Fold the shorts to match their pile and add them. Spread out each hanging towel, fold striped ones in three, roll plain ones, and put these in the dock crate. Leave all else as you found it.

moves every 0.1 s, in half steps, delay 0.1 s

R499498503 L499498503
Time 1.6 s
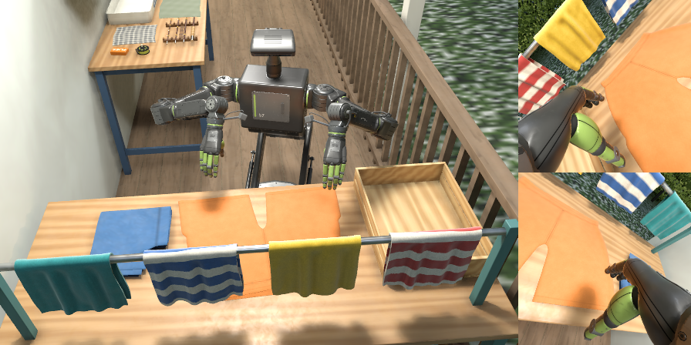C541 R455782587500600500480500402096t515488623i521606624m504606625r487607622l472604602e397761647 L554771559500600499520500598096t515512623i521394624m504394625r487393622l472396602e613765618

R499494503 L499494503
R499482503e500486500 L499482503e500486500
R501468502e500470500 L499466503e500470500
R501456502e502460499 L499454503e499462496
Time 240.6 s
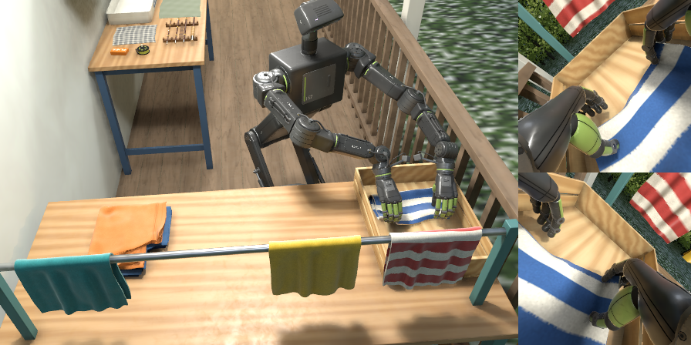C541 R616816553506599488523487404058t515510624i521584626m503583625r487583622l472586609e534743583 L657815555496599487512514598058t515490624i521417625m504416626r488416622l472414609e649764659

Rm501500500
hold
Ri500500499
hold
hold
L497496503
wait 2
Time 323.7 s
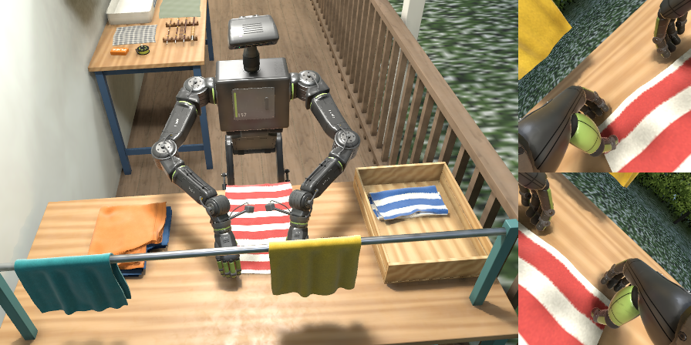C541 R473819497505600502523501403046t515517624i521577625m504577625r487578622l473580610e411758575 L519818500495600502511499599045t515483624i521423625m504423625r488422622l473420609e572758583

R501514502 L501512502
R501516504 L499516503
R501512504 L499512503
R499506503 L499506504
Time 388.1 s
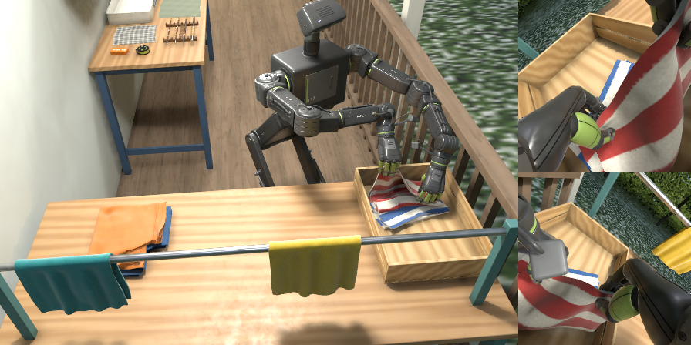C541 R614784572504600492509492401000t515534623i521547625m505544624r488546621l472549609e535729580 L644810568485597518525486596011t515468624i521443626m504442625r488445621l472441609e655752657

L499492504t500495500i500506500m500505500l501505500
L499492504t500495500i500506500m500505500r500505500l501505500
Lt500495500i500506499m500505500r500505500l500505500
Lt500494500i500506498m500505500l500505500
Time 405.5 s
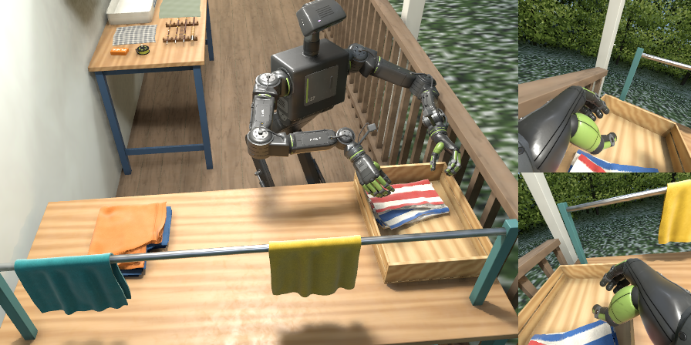C541 R604772543579559484489489401035t515522624i521572625m504572625r487572622l472574609e493747573 L655772566459549423422525557035t515478624i521428625m504428625r488428622l472425609e668768692

R483484478496504474500 L499484509489476518500
R483484478496504472500 L499484509489476518500e480540496
R483484478497504471500 L499484509487476519500
R484484476497504471500 L499482509487476519500
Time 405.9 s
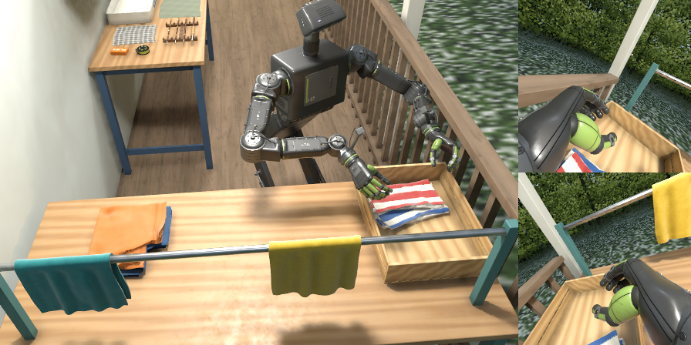C541 R601769539588544481484489402035t515522624i521572625m504572625r487572622l472574609e487753574 L656769568467538413411519542035t515478624i521428625m504428625r488428622l472425609e663778692

R484484476496504472500 L498484507487476519500
R485488479497504478500 L498486507490480516500
R490492487499502484500e492528509 L497490505493486511500
R494494495499502490500e498524507 L499492504495492506500
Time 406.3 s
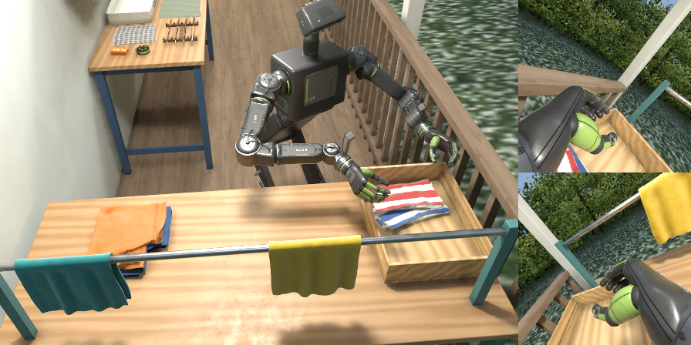C541 R599766534593528479480490402035t515522624i521572625m504572625r487572622l472574609e484758576 L656766568476528407404511527035t515478624i521428625m504428625r488428622l472425609e658785689

R498498501
hold
hold
hold
hold
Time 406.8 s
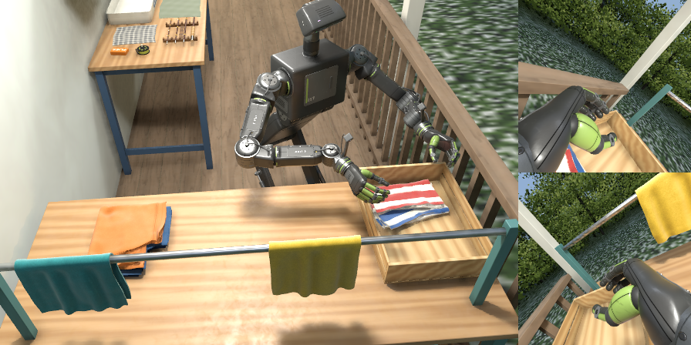C541 R599766534594527478480490403035t515522624i521572625m504572625r487572622l472574609e483760577 L656766569477527406404510526035t515478624i521428625m504428625r488428622l472425609e658785689

L501498502
R501496502
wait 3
B502498495
B507491481
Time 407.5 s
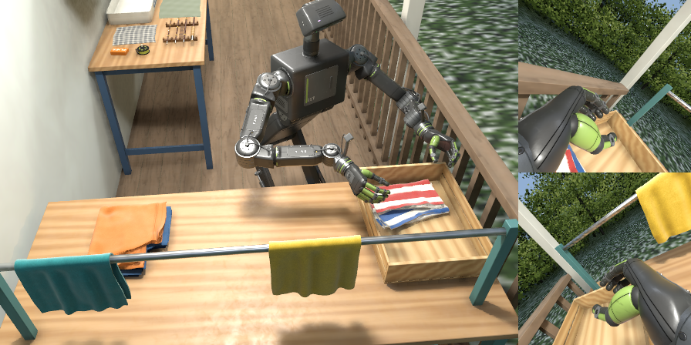C541 R598766533594527477479490403035t515522624i521572625m504572625r487572622l472574609e483760577 L656766568477527406404510527035t515478624i521428625m504428625r488428622l472425609e658785688

B513483465
R493502492 B516479458
B515481462
B508489478
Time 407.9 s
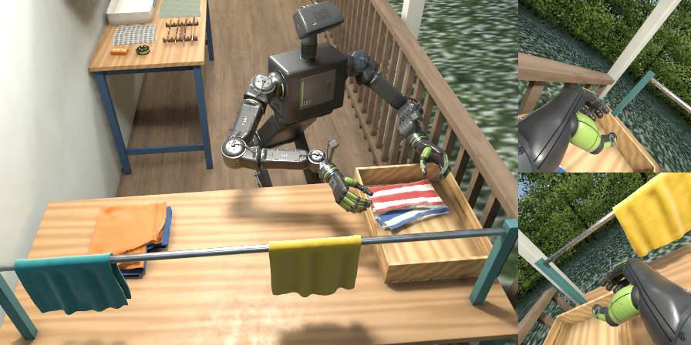C541 R576767518591527467468491406035t515522624i521572625m504572625r487572622l472574609e467760575 L637766546467527410408510537035t515478624i521428625m504428625r488428622l472425609e653785666

hold
B500500499
B501499498
B502498495
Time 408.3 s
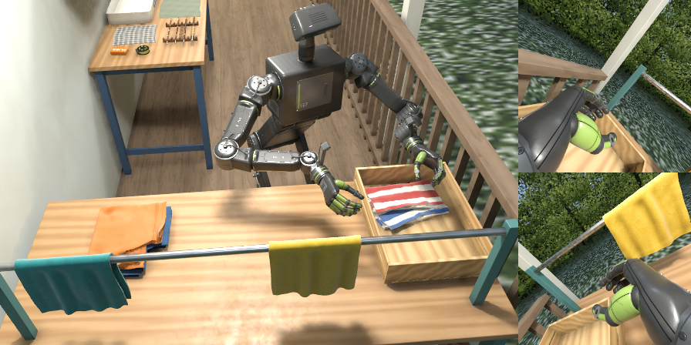C541 R575765519590527466467490406035t515522624i521572625m504572625r487572622l472574609e465760575 L636765546466526410408510538035t515478624i521428625m504428625r488428622l472425609e653785664

B503497493
B504496491
B504495490
B504494489
